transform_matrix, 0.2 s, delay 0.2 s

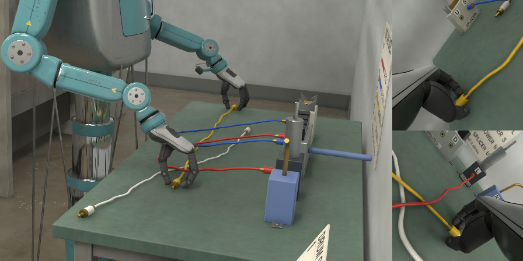R 334 -268 15, 4 -12 -99, 100 4 3, 27, tips 15 26 124, 21 68 126, 4 67 125. L 318 512 16, 5 12 -99, -99 10 -4, 27, tips 15 -26 124, 21 -67 126, 4 -68 125. Base. Camera 703 -1625 567, -23 93 -29, 97 25 6
right matrix: -0.037 0.999 0.036 0.334 0.991 0.041 -0.125 -0.268 -0.126 0.031 -0.992 0.015; gripper: 0.027; thumb: 0.015 0.026 0.124; index: 0.021 0.068 0.126; middle: 0.004 0.067 0.125
left matrix: -0.094 -0.994 0.053 0.318 -0.988 0.099 0.119 0.512 -0.124 -0.041 -0.991 0.016; gripper: 0.027; thumb: 0.015 -0.026 0.124; index: 0.021 -0.067 0.126; middle: 0.004 -0.068 0.125
base: 0.000 0.000 0.000

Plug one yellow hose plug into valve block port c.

right matrix: -0.037 0.999 0.034 0.334 0.991 0.041 -0.125 -0.268 -0.126 0.029 -0.992 0.013; gripper: 0.021; thumb: 0.015 0.029 0.125; index: 0.021 0.063 0.126; middle: 0.004 0.063 0.125
left matrix: -0.095 -0.994 0.052 0.317 -0.988 0.100 0.119 0.512 -0.124 -0.040 -0.992 0.013; gripper: 0.021; thumb: 0.015 -0.029 0.124; index: 0.021 -0.061 0.125; middle: 0.004 -0.064 0.125
